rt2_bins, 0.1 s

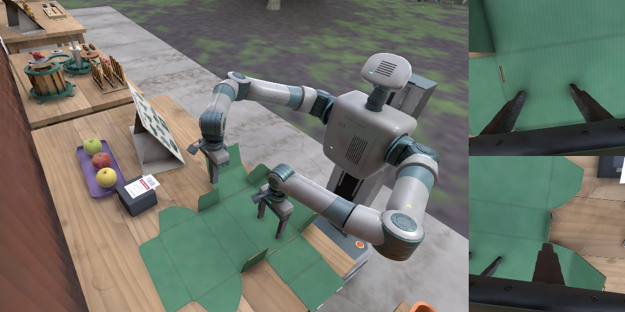R 699 -154 140, -1 1 -100, 0 -100 -1, 0. L 580 54 15, 1 0 -100, 0 -100 0, 95. Base. Camera 1055 445 868, -45 -61 -66, -83 56 5

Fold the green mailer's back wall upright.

0 143 128 121 128 126 128 255 128 128 128 128 128 128 64 128 128 128
